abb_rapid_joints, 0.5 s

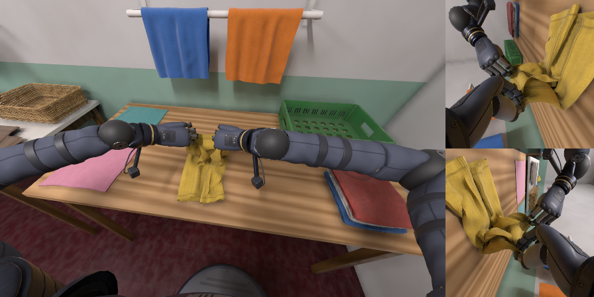R joints 84 30 -86 120 37 -49 -6, 529 55 140, 78 8 -62, -8 100 3, 1, tips 16 41 123, 21 57 125, 5 57 125, -12 52 122, -28 55 109. L joints 78 75 -80 129 69 -29 -45, 525 194 142, 80 -2 -60, 0 100 -3, 0, tips 16 -42 121, 21 -57 125, 4 -57 124, -12 -53 121, -27 -55 109. Torso joints 568. Base. Head 8 45. Camera 139 11 501, 70 10 -71, 14 -99 0
T_ROB_R: MoveAbsJ [83.7,30.4,-86.4,119.6,37.4,-49.4,-5.9], vmax, fine, tool0;
T_ROB_R: g_MoveTo 1.1;
T_ROB_R: Set_thumb [16.3,41.2,122.6];
T_ROB_R: Set_index [20.8,57.3,125.0];
T_ROB_R: Set_middle [4.5,57.3,124.9];
T_ROB_R: Set_ring [-12.3,52.4,121.7];
T_ROB_R: Set_little [-28.0,54.7,108.9];
T_ROB_L: MoveAbsJ [77.6,75.4,-79.9,128.8,69.2,-29.0,-45.0], vmax, fine, tool0;
T_ROB_L: g_MoveTo 0.0;
T_ROB_L: Set_thumb [15.9,-42.0,121.3];
T_ROB_L: Set_index [21.3,-56.7,124.6];
T_ROB_L: Set_middle [4.1,-56.6,123.9];
T_ROB_L: Set_ring [-12.2,-53.4,121.3];
T_ROB_L: Set_little [-27.2,-55.3,109.3];
Set_torso [567.7];
Set_base [0.0,0.0,0.0];
Set_head [7.9,44.9];

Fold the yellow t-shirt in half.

T_ROB_R: MoveAbsJ [83.6,30.3,-86.5,118.9,37.7,-48.8,-6.3], vmax, fine, tool0;
T_ROB_R: g_MoveTo 0.0;
T_ROB_R: Set_thumb [16.3,53.1,117.7];
T_ROB_R: Set_index [20.8,49.8,122.5];
T_ROB_R: Set_middle [3.9,54.3,123.2];
T_ROB_R: Set_ring [-12.3,52.3,121.7];
T_ROB_R: Set_little [-27.9,55.1,108.9];
T_ROB_L: MoveAbsJ [77.6,75.0,-80.0,128.2,69.7,-28.9,-45.6], vmax, fine, tool0;
T_ROB_L: Set_thumb [16.7,-49.2,118.4];
T_ROB_L: Set_index [20.7,-49.0,121.8];
T_ROB_L: Set_middle [4.2,-55.1,123.4];
T_ROB_L: Set_ring [-12.2,-53.3,121.3];
Set_base [-80.9,-0.1,0.1];
